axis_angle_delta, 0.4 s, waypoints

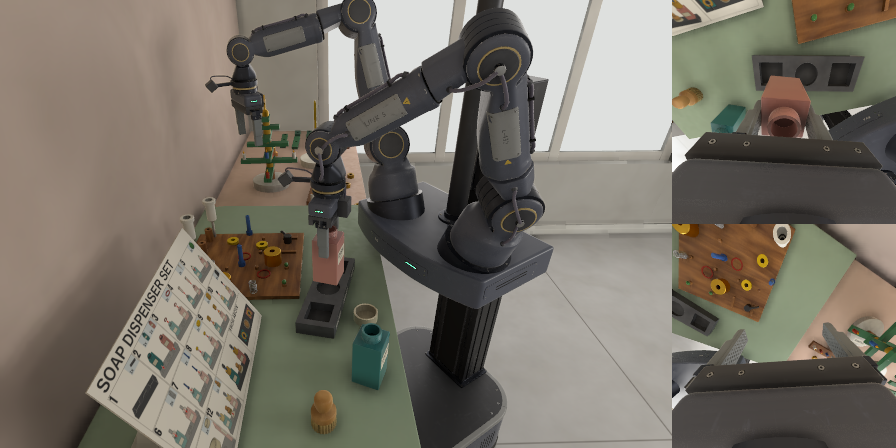R 367 -435 306, 0 0 -100, 0 -100 0, 110. L 386 18 196, 0 0 -100, -76 -65 -1, 56. Base. Camera 768 644 672, -47 -73 -50, -84 54 0

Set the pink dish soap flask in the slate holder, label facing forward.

right position: 0.0 0.0 0.0; rotation: 0.07 -1.00 0.03 0.1
left position: -7.6 -9.4 -4.1; rotation: 0.03 0.00 1.00 3.7; gripper: 5.0
base: 0.0 0.0 0.0
